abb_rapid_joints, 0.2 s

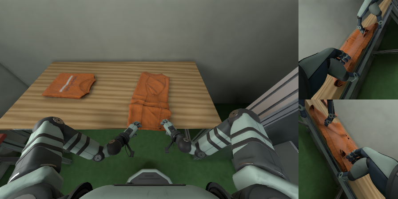R joints 78 31 24 117 -65 52 -112, 425 -98 4, 37 16 -92, 84 37 40, 48, tips 12 9 104, 18 69 105, 3 70 105, -11 70 102. L joints 71 37 33 118 -60 42 -121, 409 74 7, 37 -24 -90, -77 46 -44, 48, tips 12 -9 104, 18 -70 106, 3 -70 105, -11 -70 102. Torso joints 763. Base. Head 0 52. Camera 129 0 689, 61 0 -79, 0 -100 0
T_ROB_R: MoveAbsJ [77.7,30.9,24.2,117.0,-64.6,51.7,-112.4], vmax, fine, tool0;
T_ROB_R: g_MoveTo 48.2;
T_ROB_R: Set_thumb [12.3,8.9,104.3];
T_ROB_R: Set_index [17.7,69.5,105.4];
T_ROB_R: Set_middle [3.4,70.0,105.0];
T_ROB_R: Set_ring [-10.6,70.2,102.3];
T_ROB_L: MoveAbsJ [71.2,36.5,33.2,117.9,-60.1,42.2,-120.5], vmax, fine, tool0;
T_ROB_L: g_MoveTo 48.1;
T_ROB_L: Set_thumb [12.4,-9.0,104.4];
T_ROB_L: Set_index [17.6,-69.6,105.7];
T_ROB_L: Set_middle [3.2,-69.8,105.1];
T_ROB_L: Set_ring [-10.7,-70.0,102.4];
Set_torso [763.2];
Set_base [0.0,0.0,0.0];
Set_head [-0.1,51.9];

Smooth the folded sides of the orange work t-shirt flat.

T_ROB_R: MoveAbsJ [76.9,30.7,24.2,116.9,-66.4,51.6,-114.0], vmax, fine, tool0;
T_ROB_R: g_MoveTo 47.9;
T_ROB_R: Set_thumb [12.3,9.1,104.3];
T_ROB_R: Set_index [17.6,68.7,104.9];
T_ROB_R: Set_middle [2.8,70.0,105.0];
T_ROB_R: Set_ring [-10.5,70.4,102.3];
T_ROB_L: MoveAbsJ [72.8,37.9,32.6,119.1,-59.3,41.6,-120.0], vmax, fine, tool0;
T_ROB_L: g_MoveTo 48.0;
T_ROB_L: Set_thumb [12.5,-8.2,104.3];
T_ROB_L: Set_index [17.7,-69.4,105.7];
T_ROB_L: Set_middle [3.1,-69.6,105.1];
Set_base [-0.1,0.0,0.0];
Set_head [0.1,52.0];
